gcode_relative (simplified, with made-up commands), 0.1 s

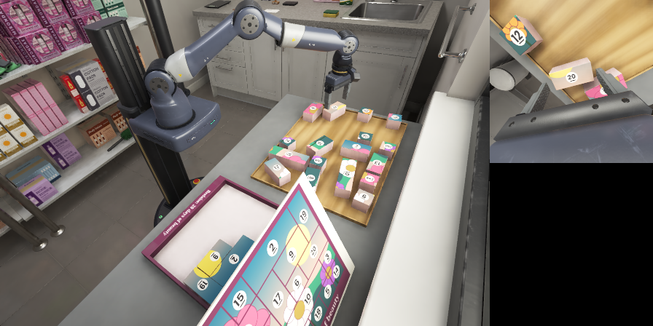R 584 387 76, 0 0 -100, -36 -93 0, 94. Base. Camera 843 -542 653, -46 55 -69, 82 56 -10

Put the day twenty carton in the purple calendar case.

G91 G1 X-1.0 Y0.4 Z-7.5
